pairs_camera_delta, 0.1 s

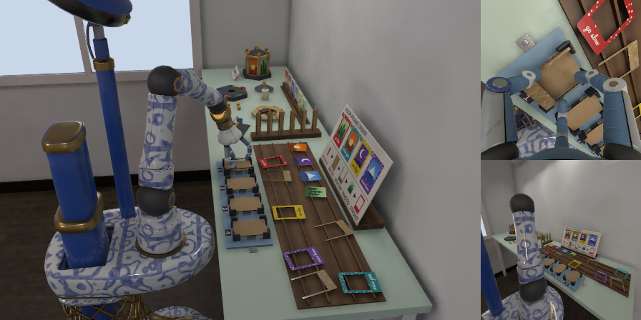R -7 -3 1621, 30 80 52, 51 32 -80, 61, tips 0 -42 147, 28 16 145, -33 23 146. Base. Camera 895, 0 -85 -52

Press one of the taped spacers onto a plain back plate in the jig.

position x=+0 y=+6 z=+4 rotation rx=-0.1 ry=+0.0 rz=+0.0 grip=-15 thumb thumb_x=+0 thumb_y=+7 thumb_z=-1 index index_x=-1 index_y=-1 index_z=+0 middle middle_x=+6 middle_y=-8 middle_z=-2 | base forward=+0 left=+0 turn_left=+0.0
